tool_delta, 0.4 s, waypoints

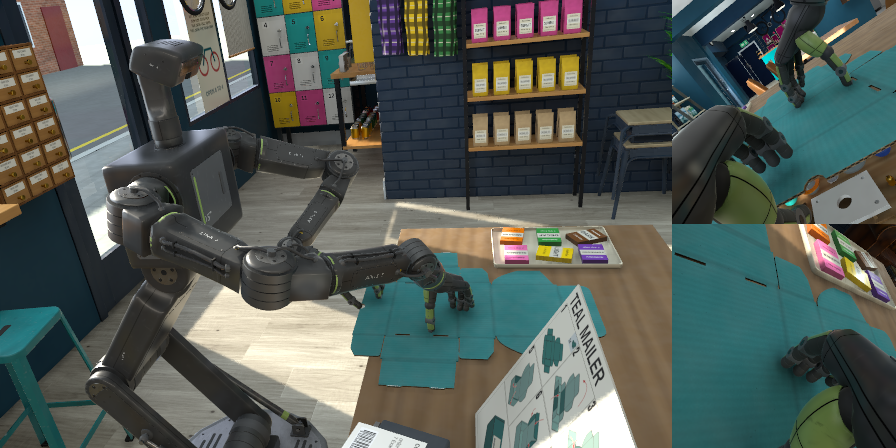R 158 687 1015, 2 100 1, 67 -2 74, 84, tips 14 -3 124, 21 96 126, 4 96 125, -12 96 122, -28 95 107. L -6 692 1125, 50 84 -21, -83 53 18, 46, tips 15 -17 124, 21 -77 125, 4 -78 125, -12 -78 122, -28 -80 109. Base. Camera 1523, -5 40 92, 99 12 0

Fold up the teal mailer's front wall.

R505496515501501499501t501502501i500500500m500506500r500500500l499502499 L494479500497499500499t500500500i500500500m500499500r500500500l500500500 B500500500
